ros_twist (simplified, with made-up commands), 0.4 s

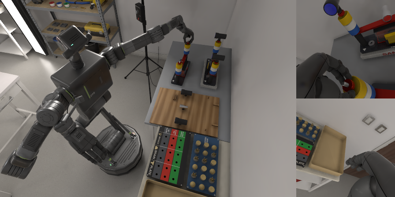R 380 -305 450, 0 0 -100, 100 0 0, 96, tips 15 -12 123, 21 106 124, 4 106 125, -13 107 122, -28 104 102. L 304 838 228, 0 0 -100, -73 -69 0, 18, tips 17 -30 124, 23 -65 125, 6 -62 125, -10 -40 60, -21 -40 54. Base. Camera 743 -406 1126, -36 50 -79, 84 53 -5

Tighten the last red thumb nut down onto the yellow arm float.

right_twist: {linear: {x: 0.000, y: -0.001, z: 0.000}, angular: {x: 0.00, y: 0.00, z: 0.00}}
right_gripper: {position: 0.096}
right_thumb: {thumb_x: 0.000, thumb_y: 0.000, thumb_z: 0.000}
right_index: {index_x: 0.000, index_y: 0.000, index_z: 0.000}
right_middle: {middle_x: 0.000, middle_y: 0.000, middle_z: 0.000}
right_ring: {ring_x: 0.000, ring_y: 0.000, ring_z: 0.000}
right_little: {little_x: 0.000, little_y: 0.000, little_z: 0.000}
left_twist: {linear: {x: 0.003, y: 0.000, z: 0.000}, angular: {x: 0.00, y: 0.01, z: 1.23}}
left_gripper: {position: 0.023}
left_thumb: {thumb_x: 0.002, thumb_y: 0.032, thumb_z: 0.007}
left_index: {index_x: 0.002, index_y: -0.019, index_z: 0.004}
left_middle: {middle_x: 0.000, middle_y: -0.018, middle_z: 0.005}
left_ring: {ring_x: 0.000, ring_y: 0.000, ring_z: 0.004}
left_little: {little_x: 0.000, little_y: 0.000, little_z: 0.002}
cmd_vel: {linear: {x: 0.000, y: 0.000}, angular: {z: 0.000}}
